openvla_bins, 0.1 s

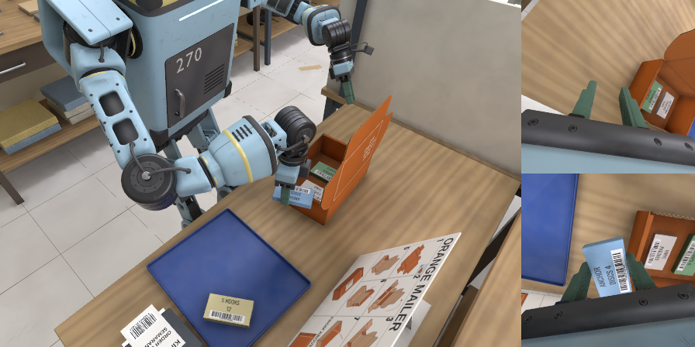R 70 45 878, -1 68 73, 30 -70 65, 53. L 295 -246 1132, 30 89 34, -33 43 -84, 36. Base. Camera 1582, 0 -69 -73

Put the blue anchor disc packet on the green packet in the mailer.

140 117 138 128 133 134 111 128 128 128 128 128 128 83 128 128 128
